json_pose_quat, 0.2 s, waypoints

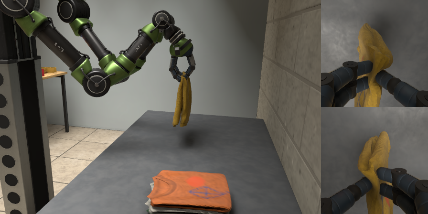R 639 -41 1099, 8 3 -100, -100 5 -8, 4, tips 0 -10 144, 12 11 146, -12 11 146. L 641 82 1099, 8 -3 -100, 100 6 8, 2, tips 0 9 143, 12 -10 145, -12 -10 146. Base. Camera 677 -1136 1268, -11 96 -26, 99 12 1
{"right": {"position": [0.639, -0.041, 1.099], "rotation": [0.039, -0.690, 0.723, -0.015], "gripper": 0.004, "thumb": [0.000, -0.010, 0.144], "index": [0.012, 0.011, 0.146], "middle": [-0.012, 0.011, 0.146]}, "left": {"position": [0.641, 0.082, 1.099], "rotation": [0.038, 0.687, 0.726, 0.017], "gripper": 0.002, "thumb": [0.000, 0.009, 0.143], "index": [0.012, -0.010, 0.145], "middle": [-0.012, -0.010, 0.146]}, "base": [0.000, 0.000, 0.000]}

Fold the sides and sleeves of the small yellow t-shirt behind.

{"right": {"position": [0.597, -0.045, 1.089], "rotation": [0.047, -0.690, 0.722, -0.026], "gripper": 0.000, "thumb": [0.000, -0.002, 0.141], "index": [0.012, 0.004, 0.143], "middle": [-0.012, 0.003, 0.143]}, "left": {"position": [0.600, 0.078, 1.089], "rotation": [0.050, 0.686, 0.725, 0.024], "gripper": 0.000, "thumb": [0.000, 0.003, 0.141], "index": [0.012, -0.004, 0.143], "middle": [-0.012, -0.004, 0.143]}}
